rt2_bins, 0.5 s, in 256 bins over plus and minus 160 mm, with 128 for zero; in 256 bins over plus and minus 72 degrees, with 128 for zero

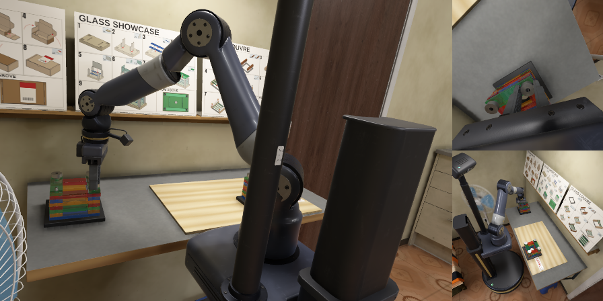R 418 337 110, 1 0 -100, -94 33 -1, 26. Base. Camera -428 488 463, 80 -54 -26, -52 -84 14

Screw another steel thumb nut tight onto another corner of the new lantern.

0 128 129 128 128 129 22 216 128 128 128
